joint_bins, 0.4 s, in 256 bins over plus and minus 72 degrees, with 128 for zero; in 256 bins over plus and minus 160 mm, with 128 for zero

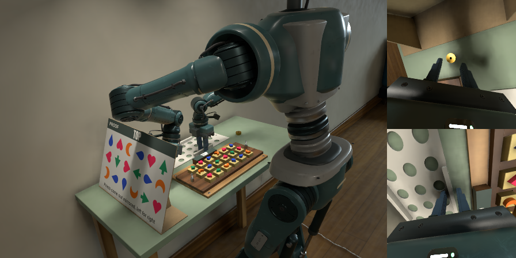R joints 62 14 -95 69 -113 70 -29, 472 -54 18, 0 0 -100, -100 2 0, 24. L joints 72 32 -111 93 69 -86 -51, 393 220 54, -12 39 -91, 84 -45 -31, 43. Torso joints 458. Base. Camera -374 764 628, 68 -62 -40, -70 -71 -9

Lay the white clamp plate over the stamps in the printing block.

128 128 128 128 128 128 128 1 128 128 128 128 128 128 128 100 128 128 128 128
